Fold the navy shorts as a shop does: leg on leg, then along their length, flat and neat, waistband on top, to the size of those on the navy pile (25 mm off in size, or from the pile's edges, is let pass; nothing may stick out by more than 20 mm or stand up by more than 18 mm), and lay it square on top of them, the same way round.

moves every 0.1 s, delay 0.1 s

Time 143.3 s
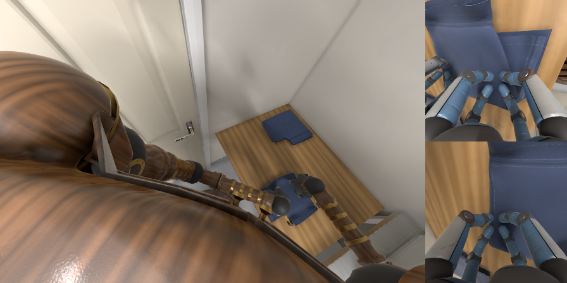C563 R638733288532593517410524537023t500479679i521500679m500521679r479500679e636633180 L596733269532593518470527409026t500522679i521500679m500476679r479500679e476669293

R499505499t500501500i499500500m500499500r501500500 L498505499t500490495i485500492m500514492r515500492
R499505499t500504498i494500497m500494497r506500497 L498504499t500482490i474500484m500526485r527500484
R499504499t500510494i485500490m500484490r515500490 L498504499i478500486m500521487r523500486e503499505
Rt500512493i482500489m500482489r518500489 Lt500507504i509500505m500493505r491500505e504499506
Rt500508495i487500492m500487492r513501492 L499500501t500509505
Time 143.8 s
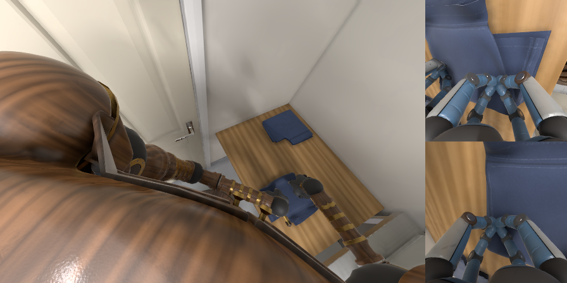C563 R638735288532593517410524537003t500488674i509499673m500510673r491499673e636634180 L595735268532593518470528409006t500513676i510500675m500488675r490500675e475669294

Rt500507496i489501493m500489493r511501493 Lt500509505
Rt500506497i491501494m500490494r510501494 Lt500508504r495500502
Rt500505497i492501495m500491495r508501495 Lt500509504i503500501m500498501r494500502
R499499500t500503498i495501497m500494497r505501497 L499501500t500511503i503500500m500497500r492500502
R499499502t500497502i503501502m500502502r497501502 L499501501t500512503r491500502
Rt500493504i510501505m500509505r490501505 Lt500511504r492499502
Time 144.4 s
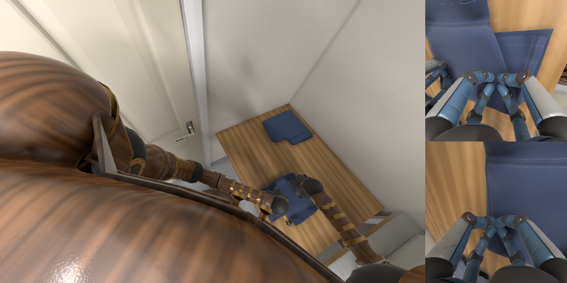C563 R638735288532593517410524537005t500487675i510499674m500511674r490499674e636634180 L596735269532593518470528409017t500518678i519500679m500481679r482500678e476669294

Rt500492503i511501504m500510504r489501504 Lt500512504i503500500m500498500r491499502
R499499500t500492502i512500504m500513504r490500503 L498501499t500513504i503500500m500497500r491499502
R500499501t500498500r496500501 L499501500499501500500t500513504r491499503
R500499502t500496500i514500503m499515503r494500500 L499502501t500515504i504500500m500496500r489499503
R499499503t500498500i512500503m499513503r497500500 L499502501
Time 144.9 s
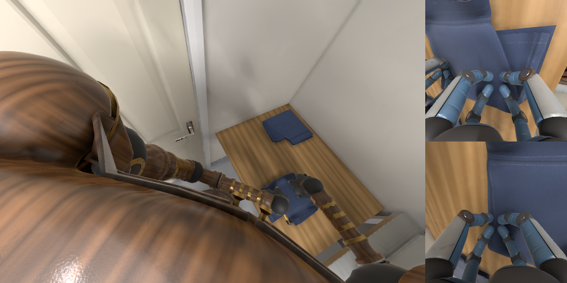C563 R639735289532593517410524537023t500477679i519500677m501520677r478500679e636634181 L596734270532593517469527409028t500524678i523500679m500477679r476501678e476669294

R499500503t500494500i516500503m499516503r494500500 L499502501t500516503i505500500m500495500r488499502
R500500502t500497501i513500504r497500501 L499502501r489498502
R500500502t500494500i517500503m499516503r494500500 L499502501t500517503i505500500m500495500r486498502
R499500502499500499500t500497500i515499504m499514504r497500500 L499501500t500516504i505500500m500495500r487498503
R499500502t500495500i518499504m499516504r494500500 L499501501t500517504i505500500m500495500r486499502
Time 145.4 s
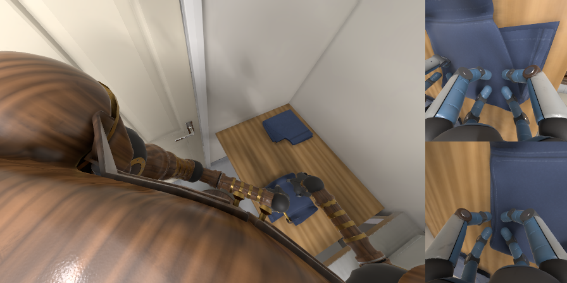C563 R639734291532593517410524537039t500471679i528501677m501530677r472500679e637634182 L596734271532593517469527409040t500531677i529500678m500471678r469500678e476668295

R499501502t500497500r496500500 L499502501t500517504i506500501m500494501r486499503
R499501502t500495500i517500503m498516503r494500500 L499502501m500496500
R499502502t500497500m498514503r497500500 L499502501t500517503i505500500m500495500r487499502
R499502502t500495500i517500502m498516502r495500500 L499503501r488499502
R499501502t500497500i516500503m498514503 L499503501t500516503i504500500m500495500r488499502
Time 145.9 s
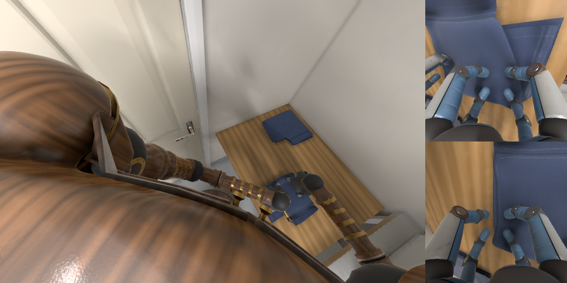C563 R640734292532593516410525537054t500465679i538500678m501538678r465500679e637634184 L597733273532593516469527409056t500540678i536500679m500464679r460500679e476668296

R500502502t500495500i517500503m498516502r495500500 L499502500t500516503i504500500r489499502
R499502502i515500503r496500500 L499502501500500499500t500517503i505500500m500495500r487499502
R499502502t500495500i517500503m498516502r495500500 L499503501i504500500
R499502502 L499503501500500500500t500516503i505500500m500495500r487498502
R499502502t500495500i517500502m498515502r495500500 L499503501r487497502
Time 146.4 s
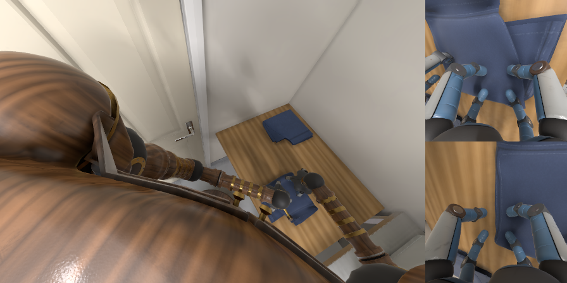C563 R640733294532593516410524537068t500458679i545500678m500546678r459500679e638635186 L597733274532593516470526408069t500546678i542500679m500458679r454501678e476668296

R500502502i516500502 L499503500t500516502i504500500m500495500r486497502
Rt500496500i517500502m498514502r495500500 L499503500i504500500r487497502
R499502501t500497500i516500502r496500500 L499503501t500516502i504500500m500496500r487497502
R499502502t500496500i518500502m498514502r495500500 L499503501t500515502i504500500m500496500r487497502
R499502503 L499502501500500499500t500516502i505500500m500495500r487497501
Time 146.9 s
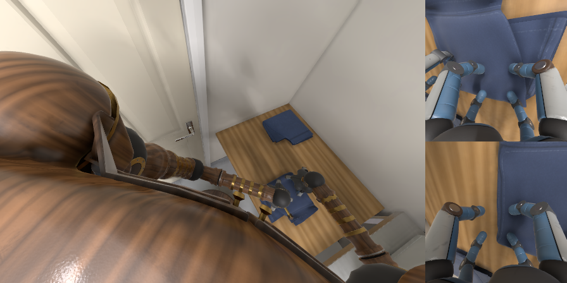C563 R641732295532593516410524536082t500452679i553500678m500553678r452500679e638635187 L598732276532593516469526408082t500552678i549500679m500451679r447500679e477668297

R499502502t500495500i518500502m497514502r495500500 L499502501m500496500r487497501
R499502502i516500502m497513502 L499503501t500515501i504500500m500496500r486497501
R500502503t500495500i518500502m497515502r495500500 L499503501t500514501i504500500m500496500r486497501
Rt500497500i516500502r497500500 L499503502t500514501i505500500m500495500r485497501
R499503502500501499500t500496500i517500501m496515501r495500500 L499503502t500513501i504500500r485497501
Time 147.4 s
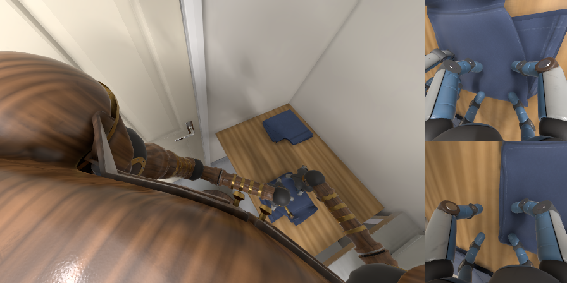C563 R641732297532594516410524536094t500445679i559500679m501559679r445500679e639635188 L598732277532593516470526408096t500560678i555500679m500445679r442500678e476668297

R499503503i516499501r497500500 L499503502t500513501i505500500m500495500r483497501
R499503503t500495500i518499500m496516500r495500500 L499503503t500512501r483497501
R499503502t500497500i516499501m496514500r497500500 L499503503t500512501i505500500m500495500r481497501
R499502503t500495500i518499500m496517500r495500500 L499503503r481496501
R500502503t500497500i516499501r497500500 L499503503t500511500i505500500m500495500r480495501
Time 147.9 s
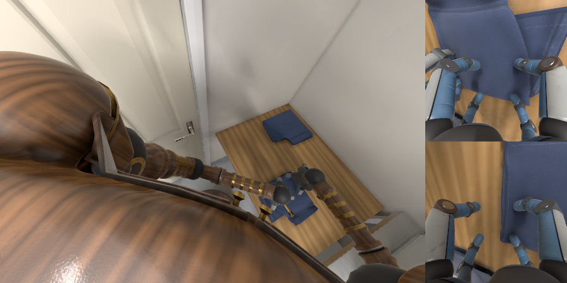C563 R642732298532594515410524536106t500439679i565500679m500564678r440500679e639635190 L599732278532594515470525408110t500567679i562500679m500438679r437501678e477668298

R500503503t500495500i518500500m496516500r495500500 L499503503r480495501
R500503502t500497500i515500500 L499503503t500510500i505500500m500495500r479495500
R500502502t500495500i516500500m496516500r494500500 L499503504r479495500
R500502502t500497500i514500500m497513500r496500500e496504500 L499503504t500509500i505500500m500495500r478494500
R500503502t500495500i516500500m497514500r495500500e496504500 L500502504i504500500r477494500
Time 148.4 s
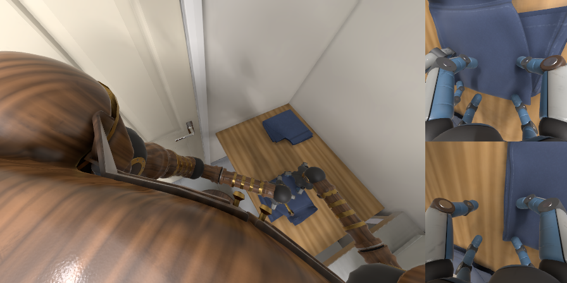C563 R642731300531594515410524537122t500433679i573500679m499574678r433500679e639636191 L599731280532594515470525408121t500573678i568500679m500432679r430501678e477667299

R500503502i514500500m498511500e497503501 L500502503t500509501i504500500m500496500r478494500
R500502502t500495500i516499499m498513500r495500500 L500502503t500510501i504500500m500496500r477493499
R500502502m499509500 L499502504t500509500i505500500m500495500r479495498
R500502502t500495500i515499499m499510500r495500500 L499503504m500496500r479494498
R499502502t500497500i513499500m498509500 L499502503t500509499i505500500m500495500r478494497
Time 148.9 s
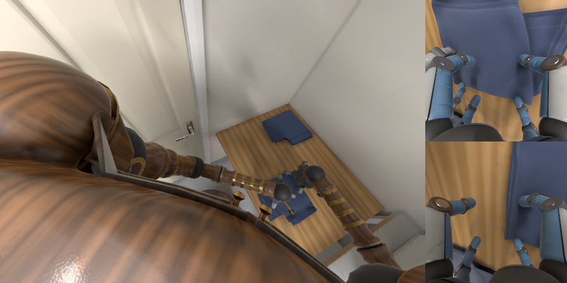C563 R643731301531594515410524537134t500427679i580500678m499580679r427500679e639636193 L600731281532594515470525408133t500579679i574500679m500426679r422500679e477667299

R500502502t500495500i513500500m500507500r495500500 L499502504i504500500m500496500
R500501502i511500500m501498500r496500500 L500502504
R500502501i509500500m502492500 Lt500502501i499500500m500501500r486498498
Ri506501500m502491500 Lt500493501i492500500m500508500r504501501
Ri504501500m501493500 Lt500486500i485500499m500515499r516502501
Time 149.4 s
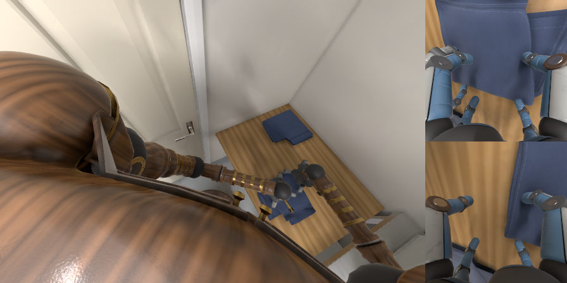C563 R643731302532594514410525537145t500421679i586499678m499586679r422500679e639636194 L600731282532594515470525408143t500585678i578500679m500422679r413498678e477667299

Ri502501500m501495500 Lt500481499i479500498m500522498r525502500
Ri501501500 Li486500498m500514498r518502499
Ri500501501m501499500 Lt500486499i487500498m500513498r516501498
Ri499502501 L499500500t500486499i487500498m500513498r515500498
Ri498502501 Lt500487499i487500499m500513499r514500498
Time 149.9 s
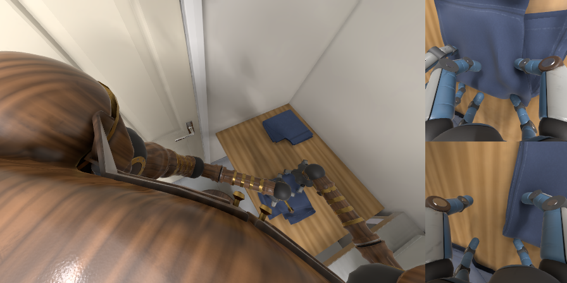C563 R643731302532594514410525537138t500421679i585499678m500579678r422500679e639636194 L600731282532593516470526408096t500562678i554500677m500446676r439500678e477667299

Ri497502501m500499501 Lt500490499i491500499m500509499r510500499
Ri496502501 Lt500494500i496500501m500504501
Ri495502501 Lr502500500
Ri495502501 Lt500499501i501500502m500499502r500500501
Ri494502501m501500500
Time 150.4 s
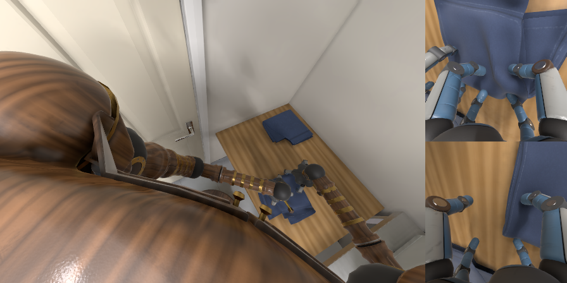C563 R643731302532594514410525537138t500421679i582500679m500578679r422500679e639636194 L600732282532593516470526408074t500549678i545500678m500456677r448499678e477667299

Rt500496500i499502501m501505500r496500500 Lt500503501i504500501m500496501r497501501
Lt500514502i516500502m500484502r487501502
Rm501505499 Lt500526502i530500502m500470502r476501502
Rm500502499r498500500 Lt500527500i531500500m500469500r476500500
Ri499502500m500500499 Lt500522499i521500499m500479499r480500499
Rm500499500 Lt500518498r486500498
L498501499500500500500t500514499r490500499
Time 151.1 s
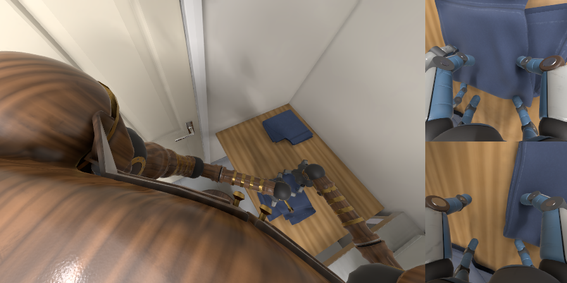C563 R643731302532594514410525537147t500417679i583500679m500584678r418500679e639636194 L600731283532593516470526408131t500574679i577500679m500424679r423500679e477667299

Lt500512499r492500499
hold
Lt500509500
hold
Lr493498500
Lt500507500r493497500
hold
Lr493497500
Ri499503501 Lt500507500r493497500
hold
Lt500506500
Lr493496499
hold
L499502499
Ri499502501 Lt500506500r492497500
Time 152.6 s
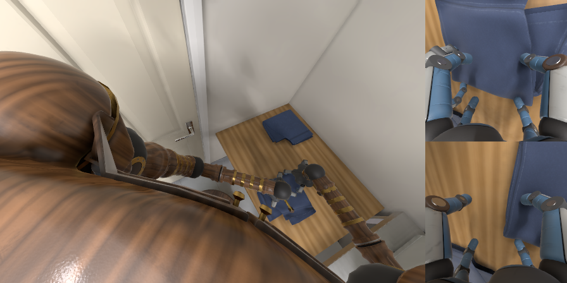C563 R643731302532594514410525537147t500417679i583500679m500583679r417500679e639636194 L600731283532594515470525408141t500581679i580500679m500420679r420500678e477667299

hold
R500502501
R501502501
hold
R501502501 Lr493498500
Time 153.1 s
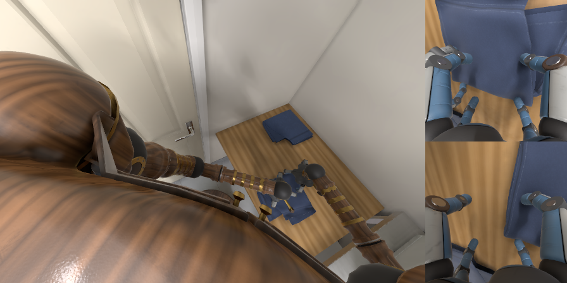C563 R643731302532594514410525537147t500417679i583501679m500583679r417500679e639636194 L600731282532594515470525408141t500581679i580500679m500420679r419500679e477667299

R501502501
R502502501 Lt500506501r494498500
hold
R502502501i497500500
Ri496500500
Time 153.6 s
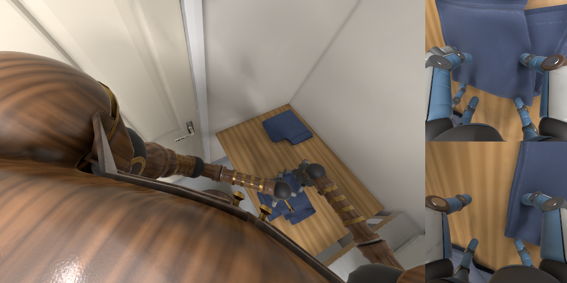C563 R644731302532594513410525537147t500417679i585502679m500583679r417500679e639636194 L600731282532594515470525408140t500580680i580500679m500420679r420500679e477667299

R502502501i496499500 Lt500506499
R502502501i496499501
R502500501i496499501 L498501499
R502498501 L498499499
R501494501i496498501 L498495499
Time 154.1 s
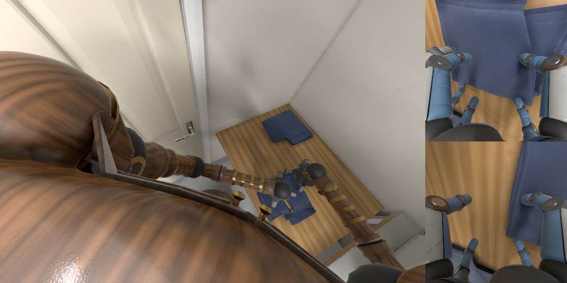C563 R645731303532594514410525537147t500417679i583502679m500583679r417500679e640636194 L600731282532594515470525408141t500581679i580500679m500420679r419500679e477667299

R501489500i496498501 L497490499r494498499e501499504
R501486500 L497486500t500501500
R500483500i501500500 L497483500t500496500i498500500m500502500r499501500
R500483500i503500499 L497483499t500491500i492500500m500508500r508502501
R499485500 L498485499t500487500i486500500m500514500r515502501
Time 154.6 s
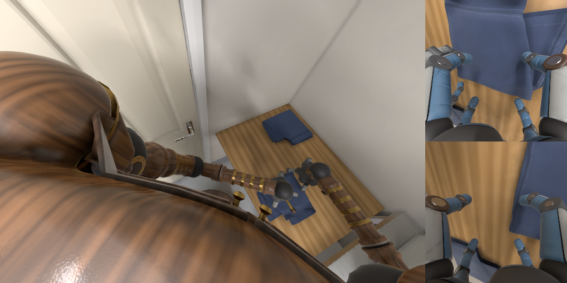C563 R645724303533593515411525537146t500417679i580500679m500583679r417500679e641634193 L599724282532593516470526408142t500583679i579500679m500421679r414498679e476667300

R499488500 L498488500t500499500i503500500m500497500r504501500
R500491500 L498491500
R500494500 L499494499
hold
hold
